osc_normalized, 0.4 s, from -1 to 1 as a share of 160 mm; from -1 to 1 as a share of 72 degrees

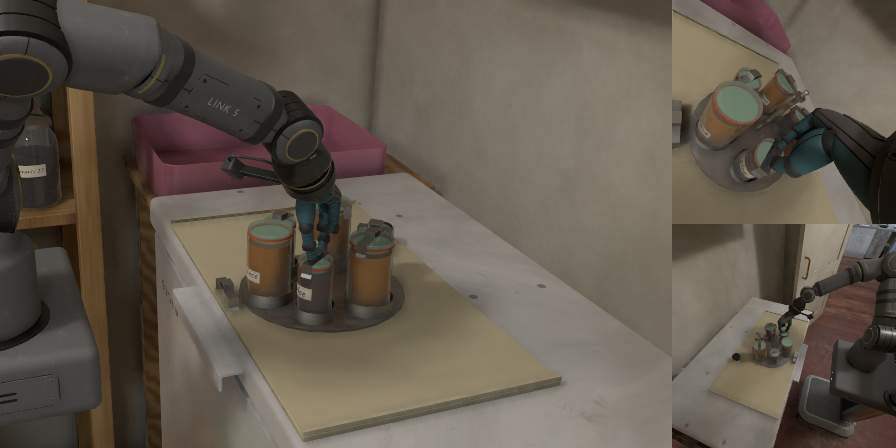R 462 -9 107, 1 0 -100, 78 63 0, 6, tips 13 25 105, 14 51 105, 5 37 53. Base. Camera 71 -927 562, 38 84 -39, 92 -39 5

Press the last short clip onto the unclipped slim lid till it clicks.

[0.000, -0.002, -0.022, 0.000, 0.000, 0.000, 1.00, 0.000, 0.000, 0.000, 0.000, 0.000, 0.000, 0.000, 0.000, 0.000, 0.000, 0.000, 0.000]
